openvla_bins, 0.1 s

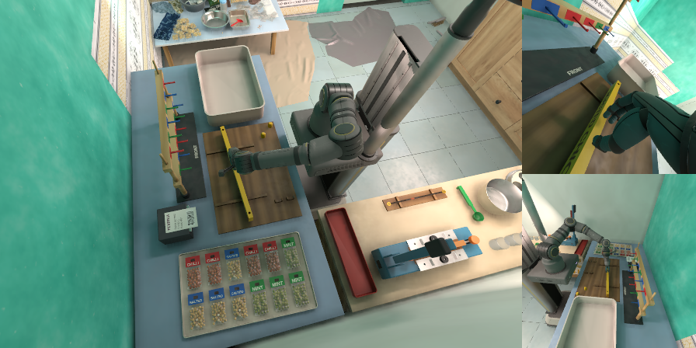R -110 -44 1029, -10 44 89, -25 -88 41, 33, tips 12 16 104, 18 61 105, 3 62 106. Base. Camera 1001, 3 -44 -90

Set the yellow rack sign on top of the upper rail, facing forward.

128 128 128 129 139 150 103 128 128 128 128 128 128 128 128 128 128 128 128
